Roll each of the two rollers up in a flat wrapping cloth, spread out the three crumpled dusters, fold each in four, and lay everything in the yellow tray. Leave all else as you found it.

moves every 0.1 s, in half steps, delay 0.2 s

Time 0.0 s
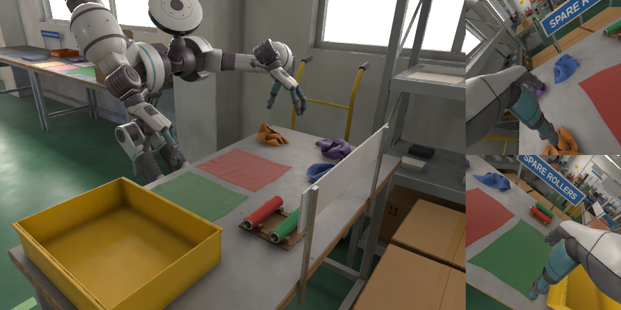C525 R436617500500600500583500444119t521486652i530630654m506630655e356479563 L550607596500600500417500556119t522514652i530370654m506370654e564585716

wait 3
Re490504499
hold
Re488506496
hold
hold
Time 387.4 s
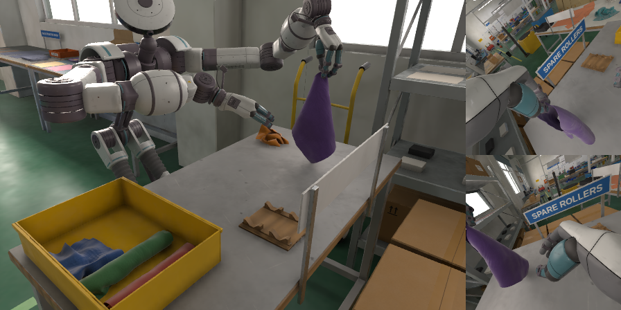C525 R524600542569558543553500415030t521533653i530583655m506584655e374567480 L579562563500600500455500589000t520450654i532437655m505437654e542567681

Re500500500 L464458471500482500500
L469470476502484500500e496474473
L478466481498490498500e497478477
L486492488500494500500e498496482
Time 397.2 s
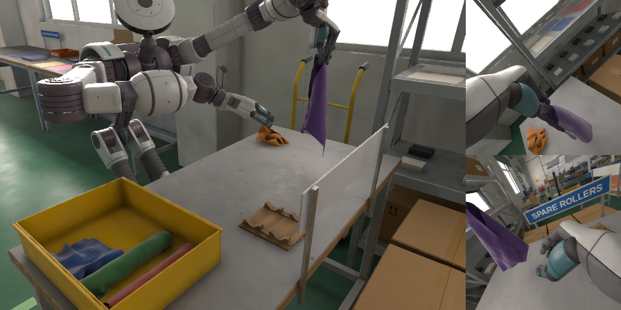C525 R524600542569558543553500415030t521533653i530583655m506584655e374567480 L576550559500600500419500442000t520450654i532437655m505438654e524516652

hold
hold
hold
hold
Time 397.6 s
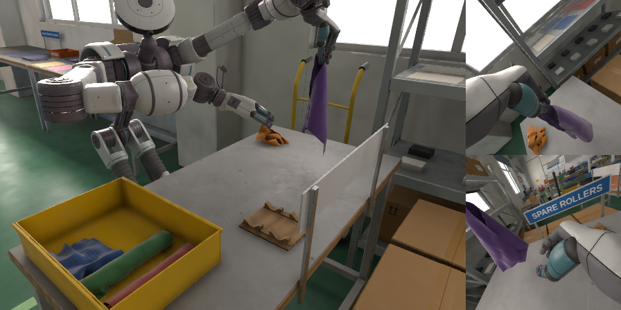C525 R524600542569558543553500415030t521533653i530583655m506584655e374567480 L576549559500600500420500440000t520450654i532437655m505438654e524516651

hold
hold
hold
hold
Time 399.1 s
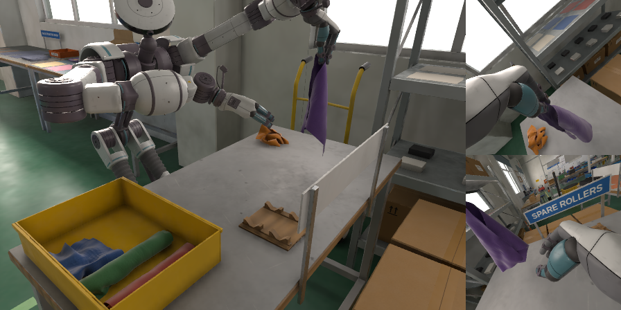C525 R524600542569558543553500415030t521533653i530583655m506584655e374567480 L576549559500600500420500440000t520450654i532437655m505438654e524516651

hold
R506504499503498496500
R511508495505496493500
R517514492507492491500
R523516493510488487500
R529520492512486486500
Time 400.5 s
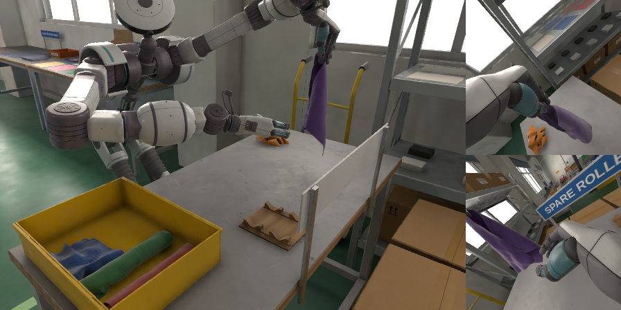C525 R538608540566529569572502430030t521533653i530583655m506584655e375586481 L576549559500600500420500440000t520450654i532437655m505438654e524516651

R523516493510490487500
R515512494507492491500
R510508497505496495500 L500500500
R506504499503498496500
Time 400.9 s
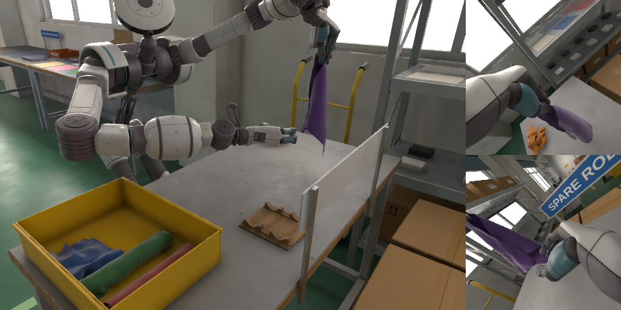C525 R543611539563518576577500436030t521533653i530583655m506584655e379597484 L576549559500600500420500440000t520450654i532437655m505438654e524516651

hold
hold
hold
hold
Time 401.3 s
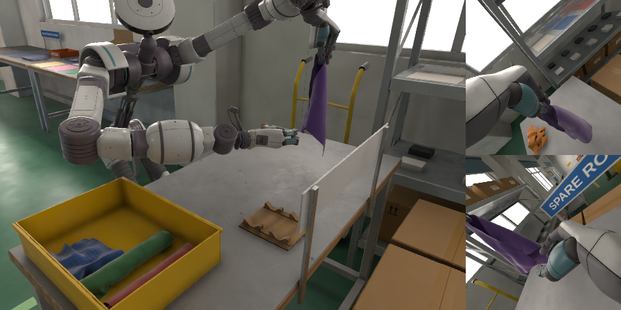C525 R544612539561515578579500438030t521533653i530583655m506584655e380600485 L576549559500600500420500440000t520450654i532437655m505438654e524516651

hold
R506502503502500500500
R511506506502498500500
R519510507
R525512507500496498500
R529514510502496498500
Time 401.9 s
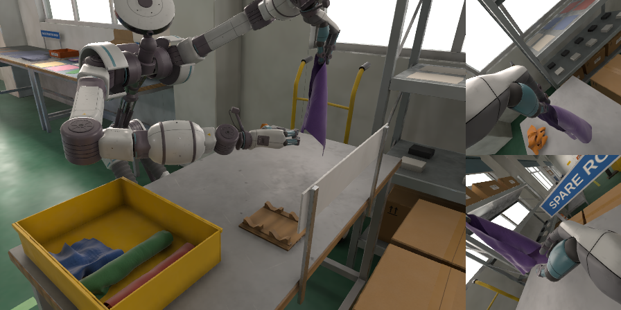C525 R546612539561514578579500439030t521533653i530583655m506584655e381600485 L576549559500600500420500440000t520450654i532437655m505438654e524516651

R531514510502496498500
R531514512502498498500
R530514514502498498500
R530510516502498498500
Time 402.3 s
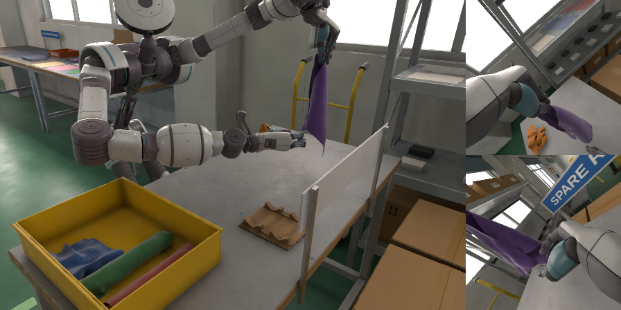C525 R551615541559512580581500441030t521533653i530583655m506584655e387602487 L576550559500600500420500440000t520450654i532437655m505438654e524516651

R527504522
R525502526
R524500528
R522500527
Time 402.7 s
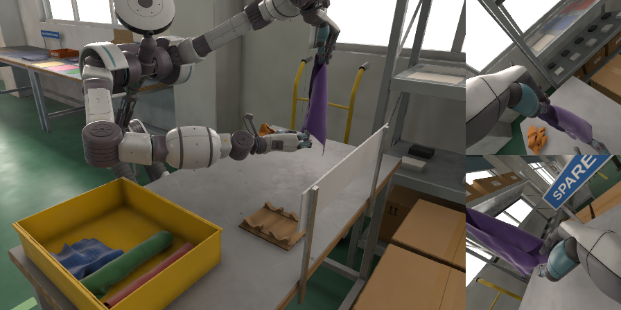C525 R557617546557511581582500442030t521533653i530583655m506584655e394605490 L576550559500600500420500440000t520450654i532437655m505438654e524516651

R522500527
R519500523
R517500521
R512500514
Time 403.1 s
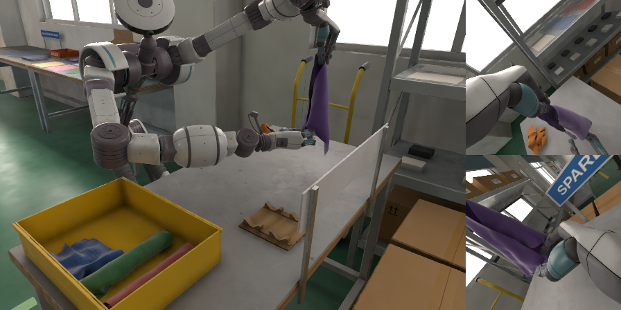C525 R562617551557511581582500442030t521533653i530583655m506584655e399607493 L576549559500600500420500440000t520450654i532437655m505438654e524516651

R509498509
hold
hold
R500500500
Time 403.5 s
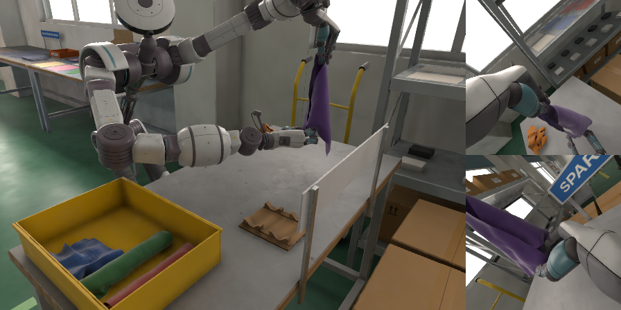C525 R565617554558511581582500442030t521533653i530583655m506584655e402608494 L576550559500600500420500440000t520450654i532437655m505438654e524516651

hold
hold
hold
hold
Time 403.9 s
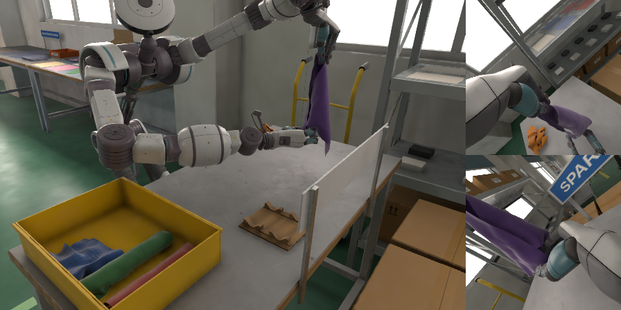C525 R565617554558511581581500442030t521533653i530583655m506584655e402609494 L576549559500600500420500440000t520450654i532437655m505438654e524516651

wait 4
Rt500503500i500497500m500497500
R500498502t500506500i500494500m500494500
Ri500494500
R500496502t500505500i500494500m500494500
Rt500504500i500494500m500494500
R500498500t500504500i500494500m500494500
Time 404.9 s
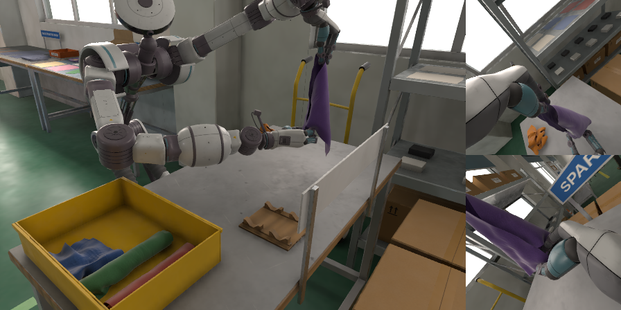C525 R565616554558510581581500442020t521538653i530578655m506579655e402609494 L576549559500600500420500440000t520450654i532437655m505438654e524516651

R500498500t500505500i500494500m500494500
Rt500505500i500494500m500494500
R500498502t500505500i500493500m500494500
R500498502t500505500i500493499m500494499
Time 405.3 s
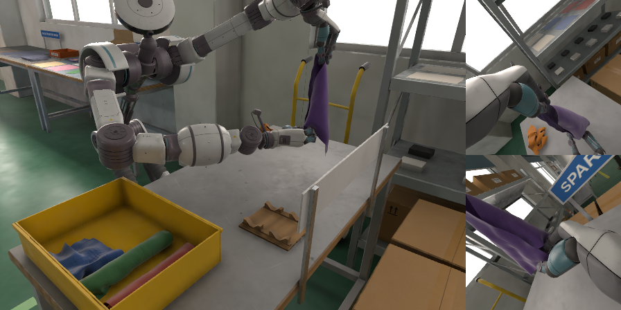C525 R565616554558510581581500442008t522543653i530571655m506571655e402608494 L576549559500600500420500440000t520450654i532437655m505438654e524516651

R500496502t500505500i500493499m500494499
Rt500506500m500495500
Rt500507499
Rt501510497i499492497m500498499
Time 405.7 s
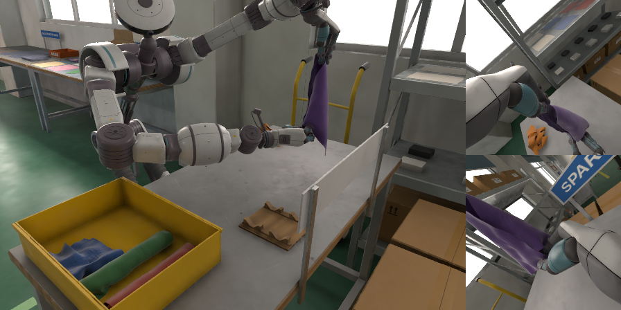C525 R564615555558510581581500442000t521547654i530565655m506564654e402608494 L576549559500600500420500440000t520450654i532437655m505438654e524516651

Rt502520493i499485494m501495497
Rt503530488i499478491m501492495
Rt504531487i498477490m501492496
Ri500477490
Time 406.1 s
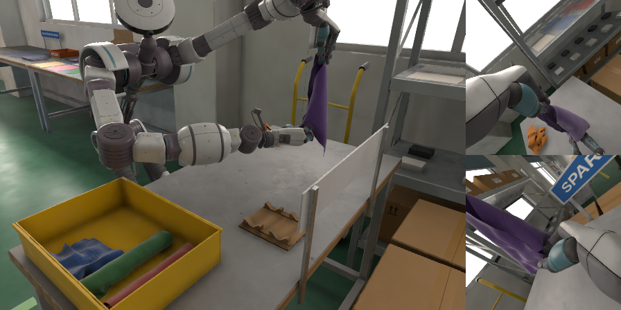C525 R564615555558511581581500442000t521549654i530565656m506560654e402608494 L576549559500600500420500440000t520450654i532437655m505438654e524516651

hold
hold
hold
hold
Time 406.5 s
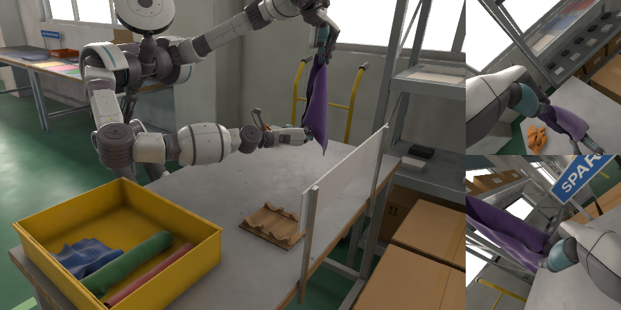C525 R564615555558511581581500442000t520550654i530564655m507558653e402608494 L576549559500600500420500440000t520450654i532437655m505438654e524516651

hold
hold
hold
hold
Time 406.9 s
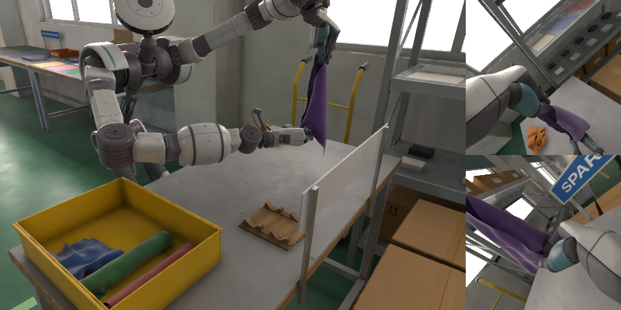C525 R564615555558511581581500442000t520551654i529564655m507558653e402608494 L576549559500600500420500440000t520450654i532437655m505438654e524516651

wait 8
R493498493496498501500 L498502498
R486496486493496505500 L498504498
R479492479491496507500 L497504495
R475492478491496507500 L497504495
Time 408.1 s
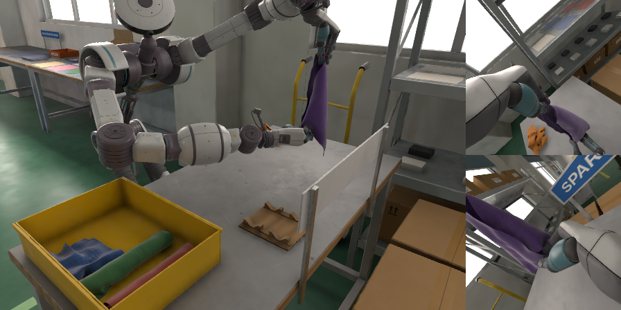C525 R564615555558511581582500442000t520551654i529564655m507558653e402607494 L576550559500600500420500440000t520450654i532437655m505438654e524516651

R473490476489496509500 L497506495e497496495
R471490474487494508500 L497506495
R470486472486494510500 L497506494
R468486471486494510500 L497506494
